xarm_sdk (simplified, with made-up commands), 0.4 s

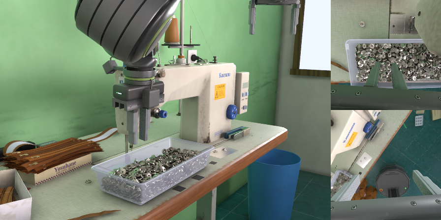R 597 55 353, 0 0 -100, 0 -100 0, 110. L 331 440 111, 9 3 -100, 71 -70 4, 22. Camera -370 419 313, 98 -5 -20, -5 -100 1
right.set_servo_cartesian([596.7, 54.8, 353.0, 179.9, 0.1, 0.0])
right.set_gripper_position(850)
left.set_servo_cartesian([331.3, 439.8, 111.5, 177.7, -4.8, 45.8])
left.set_gripper_position(171)

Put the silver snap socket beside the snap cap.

right.set_servo_cartesian([597.3, 54.8, 352.6, 179.9, 0.1, 0.0])
left.set_servo_cartesian([342.2, 526.7, 82.1, 179.4, -2.3, 47.5])
